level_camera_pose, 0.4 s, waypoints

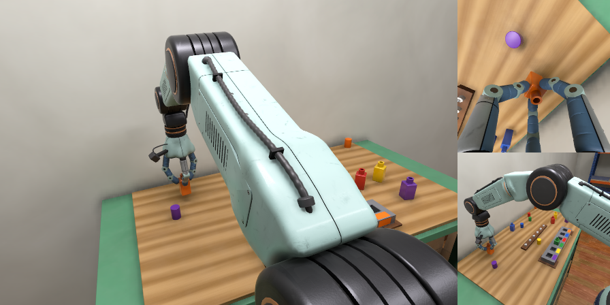R -165 436 772, 0 100 1, -40 -1 92, 25, tips 0 -16 145, 18 9 146, -22 10 146. Base. Camera 1376, -3 42 91, 100 6 0
R459609443500600501460499592025t500500500i500500500m500500500 B500500500

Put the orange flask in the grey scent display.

R481602437500600501461499592010t500511495i478491488m523492489
